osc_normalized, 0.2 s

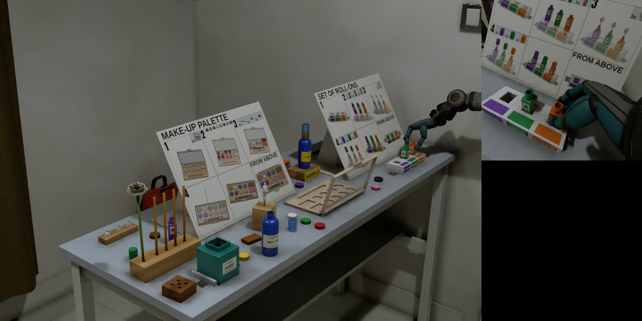R 573 -174 57, -2 51 -86, 100 -3 -4, 17, tips 13 23 105, 19 51 106, 3 53 105. Base. Camera -288 1748 739, 61 -71 -34, -76 -65 0

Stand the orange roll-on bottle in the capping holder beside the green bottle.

[0.000, 0.000, 0.000, 0.000, 0.000, 0.000, 0.54, -0.001, -0.038, 0.007, 0.002, 0.033, 0.007, 0.000, 0.020, 0.004, 0.000, 0.000, 0.000]
